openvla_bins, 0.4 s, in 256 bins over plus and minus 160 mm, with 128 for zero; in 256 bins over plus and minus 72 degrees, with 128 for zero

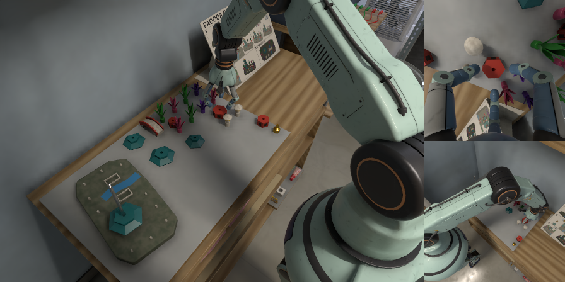R 30 -144 1036, -6 68 73, -79 -48 38, 60, tips 0 -38 146, 33 19 147, -33 19 147. Base. Camera 1516, 0 -66 -75

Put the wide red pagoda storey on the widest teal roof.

127 141 143 128 128 128 108 128 128 128 128 128 128 128 128 128 128 128 128
